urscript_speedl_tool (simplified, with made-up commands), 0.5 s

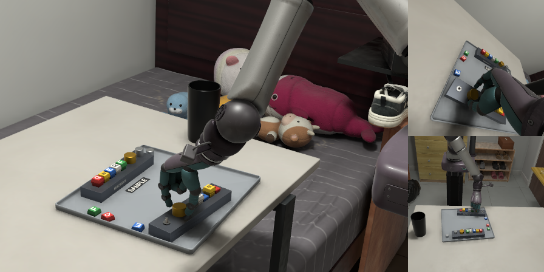R -19 625 1058, 0 100 0, -79 0 61, 20, tips 15 22 124, 15 72 126, 6 43 74, -10 41 65, -22 39 59. Base. Camera 675, 2 41 91, 100 -5 0

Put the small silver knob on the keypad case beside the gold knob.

speedl(in_tool([-0.064, 0.081, -0.068, 0.00, 0.00, 0.00]), a=5)
rq_move(202)
set_thumb([0.000, 0.000, 0.000])
set_index([0.000, 0.000, 0.000])
set_middle([0.000, 0.000, 0.000])
set_ring([0.000, 0.000, 0.000])
set_little([0.000, 0.000, 0.000])
set_base([0.000, 0.000, 0.000])
